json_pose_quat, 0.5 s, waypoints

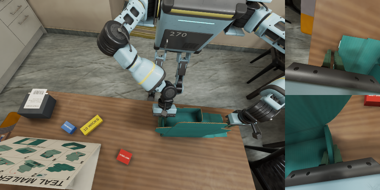R 580 -98 822, 55 3 -83, 8 -100 3, 10. L 535 270 813, 0 -2 -100, 7 -100 2, 11. Base. Camera 782 -209 1497, -48 -1 -87, -10 99 4
{"right": {"position": [0.580, -0.098, 0.822], "rotation": [0.000, 0.956, 0.044, 0.290], "gripper": 0.010}, "left": {"position": [0.535, 0.270, 0.813], "rotation": [0.010, 0.999, 0.033, 0.001], "gripper": 0.011}, "base": [0.000, 0.000, 0.000]}

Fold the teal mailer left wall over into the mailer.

{"right": {"position": [0.582, -0.100, 0.816], "rotation": [0.005, 0.953, 0.044, 0.298], "gripper": 0.009}, "left": {"position": [0.536, 0.256, 0.844], "rotation": [0.159, 0.987, 0.033, 0.005], "gripper": 0.012}}
